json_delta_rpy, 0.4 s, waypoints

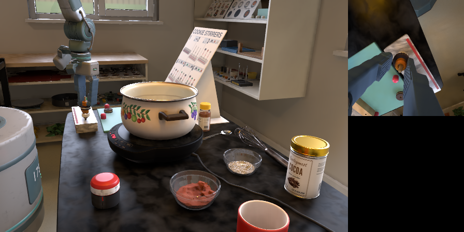R 291 355 100, -3 3 -100, -69 72 4, 28. Base. Camera 284 -710 397, 29 90 -32, 95 -30 2

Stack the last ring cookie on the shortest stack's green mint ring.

{"arm": {"position": {"x": 3.2, "y": 10.5, "z": 44.8}, "rotation": {"roll": 0.1, "pitch": -0.2, "yaw": 0.5}, "grip": 0.47}, "base": {"forward": 0.0, "left": 0.1, "turn_left": 0.0}}
